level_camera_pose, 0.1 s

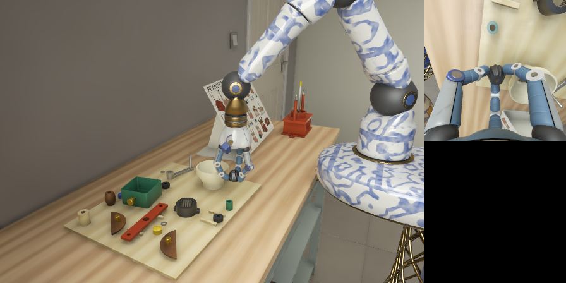R 57 401 791, 0 100 0, -66 0 75, 28, tips 0 -20 146, 21 12 146, -20 11 145. Base. Camera 475, -1 35 94, 100 2 0
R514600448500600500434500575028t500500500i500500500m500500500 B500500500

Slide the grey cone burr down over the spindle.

R516595452500600500433500574014t500508496i488493495m513495495
